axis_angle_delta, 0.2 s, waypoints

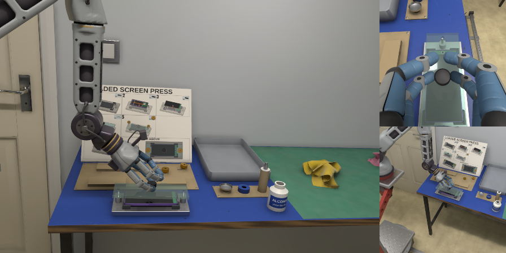R 386 -521 88, -2 -75 -66, -100 2 0, 6, tips 18 -13 144, 18 9 142, -18 18 146, -18 -20 146. Base. Camera -488 -453 540, 94 -17 -31, -15 -99 8

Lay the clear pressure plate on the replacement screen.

position: 0.0 0.0 -0.5; gripper: 0.5; index: 0.0 0.0 0.0; middle: 0.0 -1.2 -0.4; ring: 0.0 1.1 -0.4
base: 0.0 0.0 0.0
